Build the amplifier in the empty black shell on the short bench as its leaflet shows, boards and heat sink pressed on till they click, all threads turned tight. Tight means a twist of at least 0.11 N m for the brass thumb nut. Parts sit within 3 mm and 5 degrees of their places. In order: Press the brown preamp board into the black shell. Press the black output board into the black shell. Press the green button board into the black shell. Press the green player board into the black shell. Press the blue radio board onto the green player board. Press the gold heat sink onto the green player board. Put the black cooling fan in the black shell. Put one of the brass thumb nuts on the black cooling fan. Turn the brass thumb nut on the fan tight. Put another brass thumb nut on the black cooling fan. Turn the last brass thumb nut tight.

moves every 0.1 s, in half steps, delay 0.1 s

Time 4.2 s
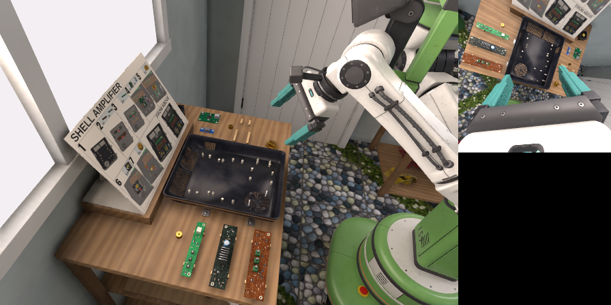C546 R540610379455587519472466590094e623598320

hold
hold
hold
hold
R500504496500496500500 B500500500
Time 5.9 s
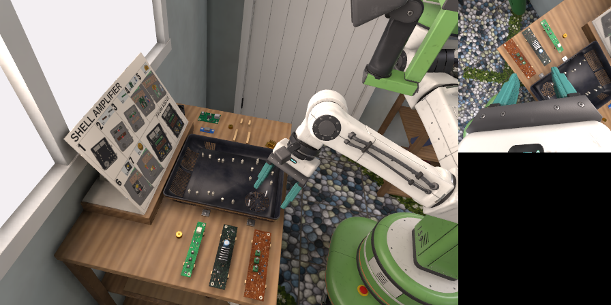C546 R536644344470591472416488553066e625605322

R494570434491458488500
R495564444494464490500
R499556458495472491500
R498544473496482495500
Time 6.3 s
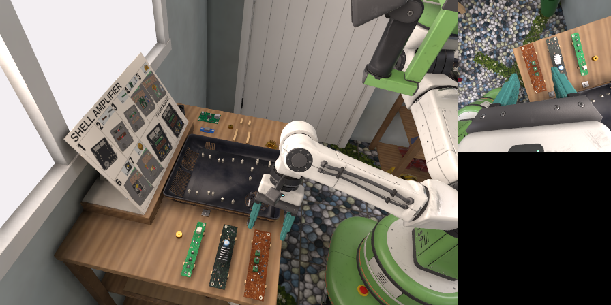C546 R535659331487591461404498527066e619609323

R498534484497488497500
R499522492
R499512498
R500504500
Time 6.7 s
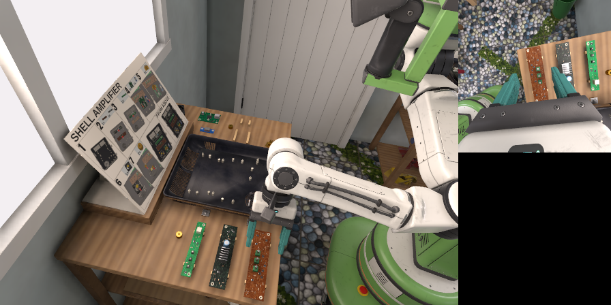C546 R535665327492591459402500520066e618612324

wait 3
R500500500
hold
hold
E501508
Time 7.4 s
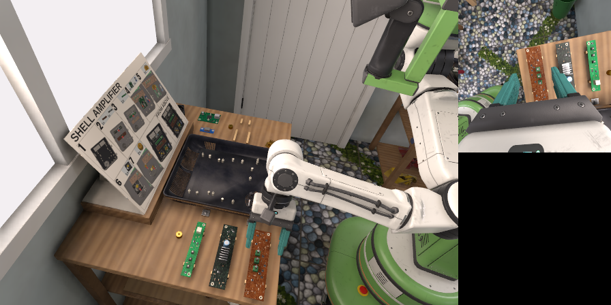C546 R535665327492591459402500520066e618612324

E504531
E509564
E513596
E516618
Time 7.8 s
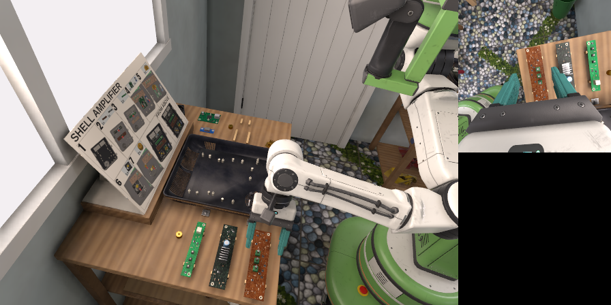C546 R535666327492591459402500520066e618612324

E517623
E516611
E512584
hold
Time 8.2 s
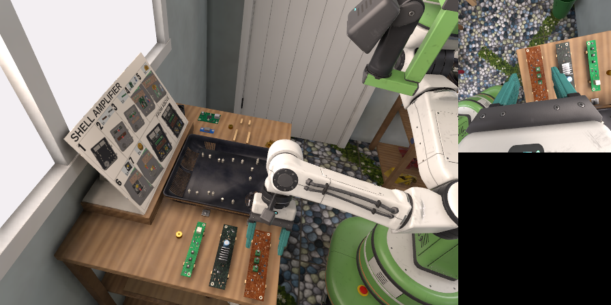C546 R535666327492591459402500520066e618612324

hold
hold
hold
hold
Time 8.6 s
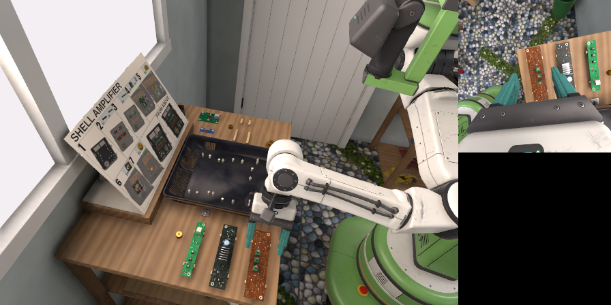C546 R535665327492591459402500520066e618612324

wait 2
R500508500
R501520502
R502538501
R503554503
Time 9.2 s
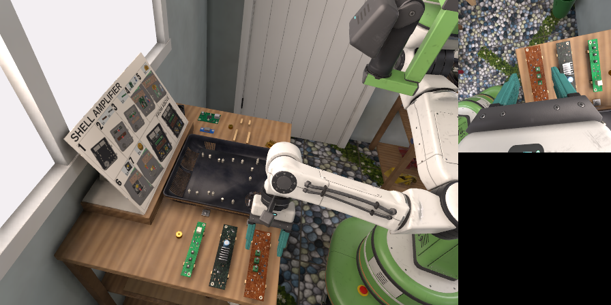C546 R535670328492591459402500520066e618614325

R501568504
R501572504
R503566503
R502556501
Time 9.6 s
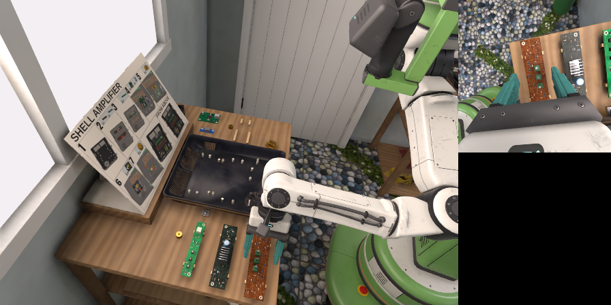C546 R535684328492591459402500520066e619621328

R501542502
R501530502
R500518500
R500510500
